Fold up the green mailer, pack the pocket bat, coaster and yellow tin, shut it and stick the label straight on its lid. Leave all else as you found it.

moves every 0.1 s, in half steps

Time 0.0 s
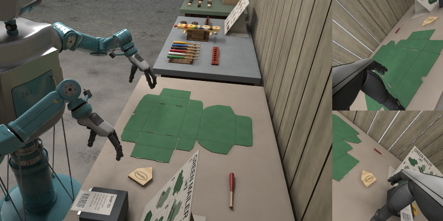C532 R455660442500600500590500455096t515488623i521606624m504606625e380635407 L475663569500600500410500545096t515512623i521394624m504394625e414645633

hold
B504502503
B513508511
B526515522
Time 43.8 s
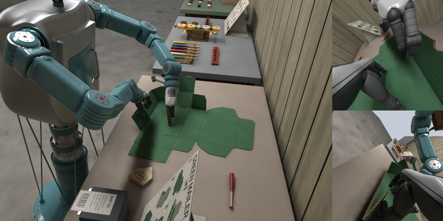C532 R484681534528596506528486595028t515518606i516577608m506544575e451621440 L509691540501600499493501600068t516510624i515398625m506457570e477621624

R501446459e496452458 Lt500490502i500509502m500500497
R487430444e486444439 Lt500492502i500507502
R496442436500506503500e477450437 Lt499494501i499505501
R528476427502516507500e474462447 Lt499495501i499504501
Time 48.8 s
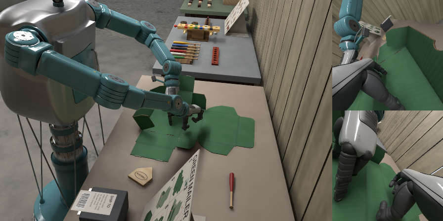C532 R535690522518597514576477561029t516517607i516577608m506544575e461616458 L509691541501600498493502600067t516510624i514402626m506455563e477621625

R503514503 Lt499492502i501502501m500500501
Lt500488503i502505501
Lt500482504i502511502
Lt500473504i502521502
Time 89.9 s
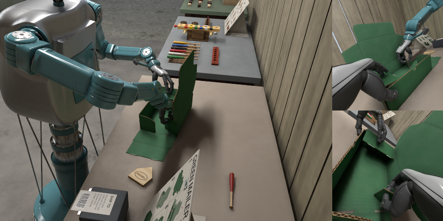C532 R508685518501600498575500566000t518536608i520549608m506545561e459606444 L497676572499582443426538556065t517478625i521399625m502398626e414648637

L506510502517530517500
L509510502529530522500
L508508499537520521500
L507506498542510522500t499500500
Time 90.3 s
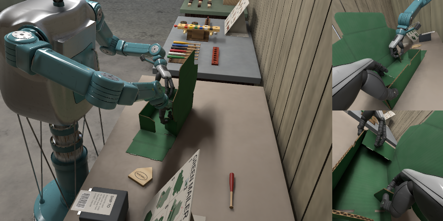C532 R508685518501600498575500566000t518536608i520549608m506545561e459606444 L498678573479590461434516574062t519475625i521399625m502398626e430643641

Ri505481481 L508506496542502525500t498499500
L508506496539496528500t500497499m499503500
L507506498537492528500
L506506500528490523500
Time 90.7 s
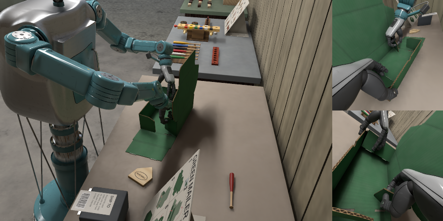C532 R508685518501600498575500566000t518536608i519549608m506545561e459606444 L499679573462591487434483573061t518474624i521399625m502399625e444640639

L506504500520490517500
L503502500512492510500t500499500
Lm500501500
hold
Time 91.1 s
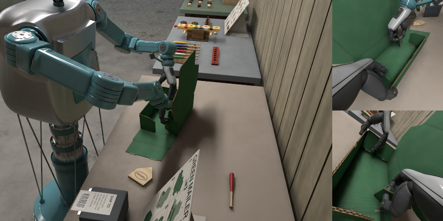C532 R508685518501600498575500566000t518536608i519549608m506545561e459606444 L499680573455589493432471567060t518474624i521399625m501399625e449640637

hold
Lt497516502m500501500
Lt496517503
Lt496516502m499500500
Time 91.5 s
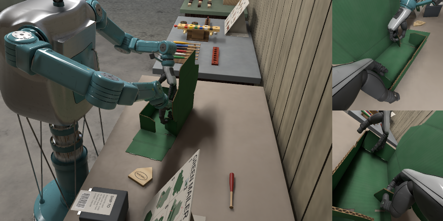C532 R508685518501600498575500566000t518536608i519549608m506545561e459606444 L499680573455589493432471567074t516488627i521399625m502399625e449640637

Lt497516500m499500500
hold
Lt500507499
Lt500501500
hold
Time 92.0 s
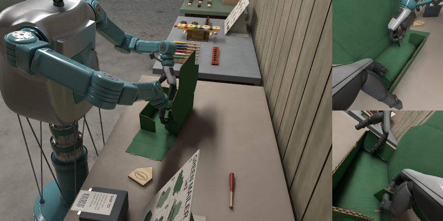C532 R508685518501600498575500566000t518536608i519549608m506545561e459606444 L499680573455589493432471567086t514499626i521399625m502399625e449640637

hold
R500504500t500519488i504482483 L501506508495512496500t501504498i500505500m503506500
Rt500518489i504483484 L501510517494522492500t501505498
L506510515493526489500t501504498i500505500
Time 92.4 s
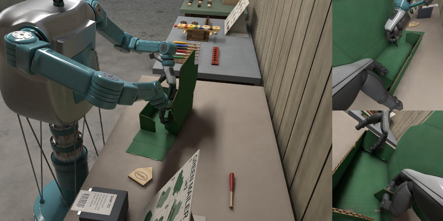C532 R508684518501600498575500566000t518536608i520549608m506545561e459606444 L499681575458591495438476574085t515502625i521404625m505401625e448639638

Rt500517490i504484485 L508508509492526488500t501500499i500505500m500506501
L510508506492526488500t500497500i500505500m499506501
L512508505492526488500t500496500i500505500m499506501
Ri504484486 L512508502492526488500t500495500i500505500m499505500
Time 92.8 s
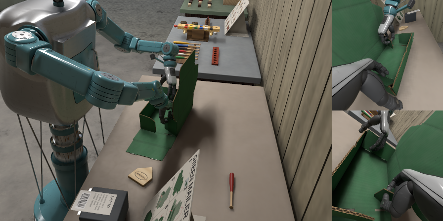C532 R508684518501600498575500566000t518536608i519549608m506546561e459606444 L502682576466594496452486587077t515500625i521409625m505406625e448639638

L512508502493526486500i500505500m499505500
Rt500516491 L512508502495526488500t500496500i500505500m499499500
L510508501493524489500t500496500i500505500
L510506501492524488500t500496500i500505500
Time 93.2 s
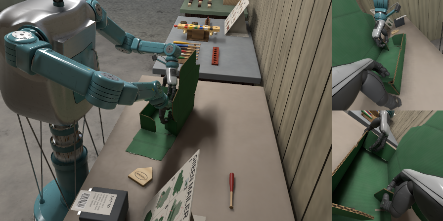C532 R508684518501600498575500566000t518536608i519549608m506546561e459606444 L504684577474596497468494595069t515495625i521415625m504407625e450639637

L508506499492526488500t500496500i500505500
L511506499492526488500t500496500i500505500
L511506496492526488500t500496500i500505500
L510504498492526488500t500496500i500505500
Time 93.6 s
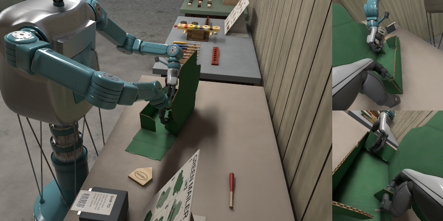C532 R508684518501600498575500566000t518536608i519549608m506546561e459606444 L506685576482598495487503599062t515490625i521421625m504406625e452640635

L508504496493526489500t500496500i500499500
L510504498493526489500t500496500
L508504496492526488500t500496500i500498500
L508504496493526486500
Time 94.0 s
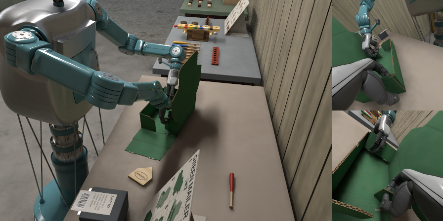C532 R508684518501600498575500566000t518536608i519549608m506546561e459606444 L508685575489599492506509599058t515486625i521420625m504406625e454640632

L507504495493526486500t500497500
L507504495492526488500t500497500
L507502495493524489500t500497500
L504502495495516493500t500497500
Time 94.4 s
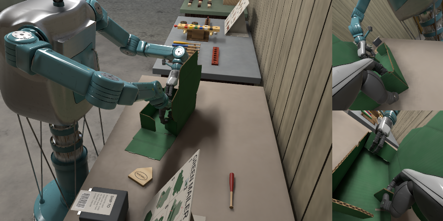C532 R508685518501600498575500566000t518536608i519549608m506545561e459606444 L510686574496599488525513596055t515483625i521420625m504406625e457640630

L500502494t500497500
L498500493t500497500
L501498493t500497500
L502496491507500498500t500501500i500501500
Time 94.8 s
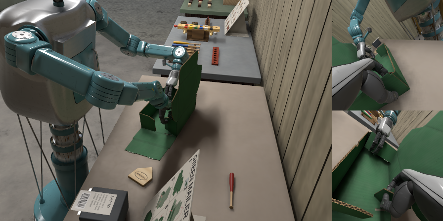C532 R508685518501600498575500566000t518536608i519549608m506545561e459606444 L510685573496599488526513596054t515482625i521420625m504406625e457640629

L504494493511500496500t500491498i500507499m500504500
L504496495512500495500t501480495i500513498m500507499
L503502500514498496500t502471492i499517497m500510499
L502504501514500496500
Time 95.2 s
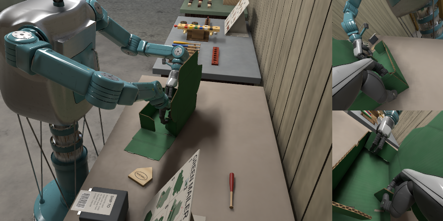C532 R508684518502600498575500566000t518536608i519549608m506545561e459606443 L510685573499600498526502597041t516475623i521425625m504414625e458639629

L502504501514500496500t502474493i499518497m500507500
L502502501510500498500i500518496m500506499
R497504503 L502502501507500498500t501478494i500519496m500506500
L502500501t501478493i500519495m500505499
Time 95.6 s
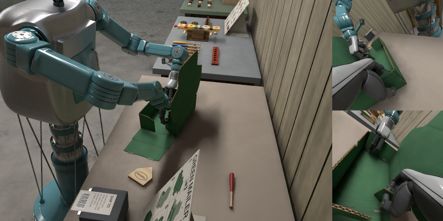C532 R508684517501600498575500566000t518536608i519549608m506545562e459606443 L511686574501600505526495596029t517469623i521428625m504421624e459639629

L502498501i499520495m500504500
L502494501t501480493i499520494m500504499
L501490498i499521494m500503500
Rt500516490i504485487 Lt500481494
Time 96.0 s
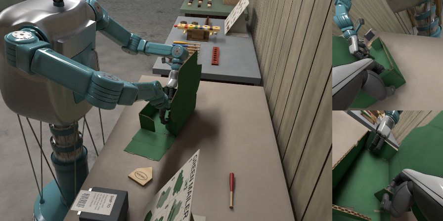C532 R508684517501600498575500566000t518536608i519549608m506545562e459606443 L511686575501600505526494596023t517466622i521431625m504426624e459638630

Li499520494
Lt500481494i499520494m500502500
Lt500481493
hold
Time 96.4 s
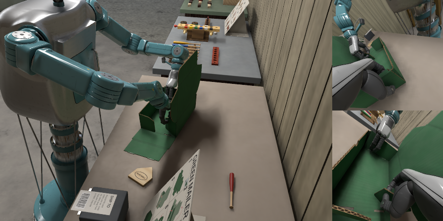C532 R508684517502600498575500566000t518536608i519549608m506545562e459606443 L511685575501600506526494596020t517465623i521433625m504427624e459638630

hold
Li499518494
hold
Lt500479492i499519493
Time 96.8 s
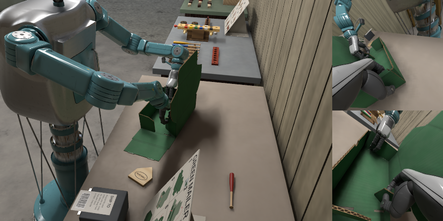C532 R508684517502600498575500566000t518536608i519549608m506545562e459606443 L511685575501600506526494596019t517465622i521433625m504428624e459638630

L500496497t502470486i499526489m500504499
L503496500t502469485m500505499
L501498498t502468484i499529487m500507498
Lt501473487i499528487
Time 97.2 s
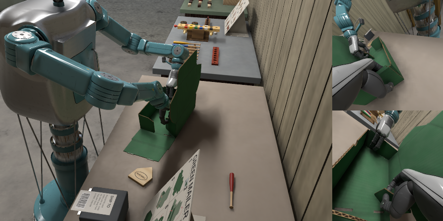C532 R509684517502600498576500565000t518535607i519549608m506545562e459606443 L511686576501600506526494596006t517456620i521437625m504433622e459638630

Li499529487m500505499
L501496493
Lt500476488m500503499
hold
Li499527486
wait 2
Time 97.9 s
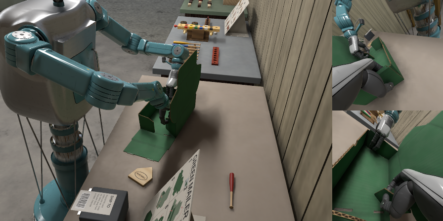C532 R508684517502600498576500565000t518535607i519549608m506545562e459606443 L511685576501600505526494596005t517456621i522438625m504434622e459638630

R486502498502486501500t499511494i502491493 L501504493
R476496488502476501500t500502499i500498499 L501512493
R476472482502474501500t500499500i500501500 L500516494t499477489
R479446488502478501500t500498500 L498516499
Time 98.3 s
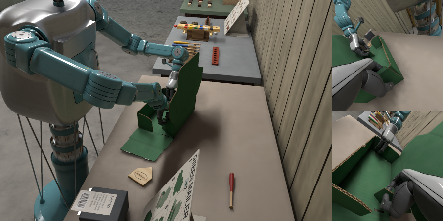C532 R505682515501600499567500574000t518535608i519550608m506545562e458602440 L511687575501600504526495596005t517455620i522438625m504433623e459639629

R486432514502484501500t500497500i500502500e505440494 L499512502t499476489i497530485m501507498
R486434545502488501500t500497500i500503500e515450520
R485452574500488500500t500493499i499510500m500499503e522470542 Lt500474487i497530485
R482470590500488500500t499489499i498516500m500498507e525488557
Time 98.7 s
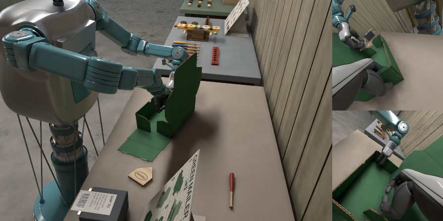C532 R501670523501600500559499581004t518530608i519554608m506545563e460593442 L511688575502600504526496596004t516455621i522438625m505434623e459639629

R480482595499486502500t499490500i498516500m500499509e526496569
R481482594502486501500t499495500m500499507e523496572 Lt500476488i497531484m500508497
R483484580502488501500t500501500m500500505
R487488562500492500500t500503499m500500503
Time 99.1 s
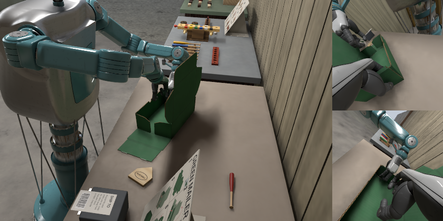C532 R497666541500600500551500586019t517522607i517569608m506543572e465592456 L511688575502600504526496596004t516455621i522438625m505434623e459639629

R493492539500494500500
R498496522
R499498507m500500501
Lt500477488i497531484
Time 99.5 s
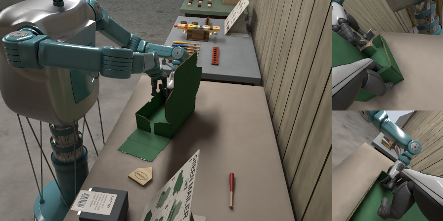C532 R496665547500600500549500587017t517524606i517570608m506543574e466592460 L511688575502600504526496596004t516455621i522438625m505434623e459639629

hold
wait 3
R499500502
hold
hold
